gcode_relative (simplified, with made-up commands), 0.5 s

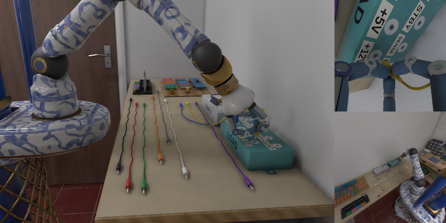R 668 -238 940, 61 0 -79, 79 0 61, 8, tips 0 -10 129, 12 4 133, -12 5 133. Base. Camera 366 -891 1215, 8 95 -31, 100 -8 0

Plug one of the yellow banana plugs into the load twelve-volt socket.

G91 G1 X0.4 Y0.6 Z-5.6 A0.0 B0.0 C0.0 S0.0
